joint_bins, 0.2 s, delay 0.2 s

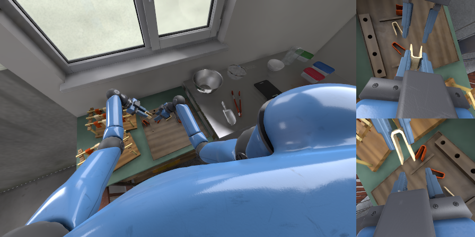R joints -2 10 93 40 -85 -52, 554 -56 156, 24 65 -72, 86 -48 -14, 43. L joints -8 39 55 40 -107 -97, 581 9 192, -33 -57 -75, -91 41 9, 23. Torso joints 768. Base. Camera 93 -26 877, 47 -19 -86, -38 -92 0

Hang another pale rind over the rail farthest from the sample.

131 131 125 117 121 151 115 131 103 178 112 125 139 55 128 128 128 128
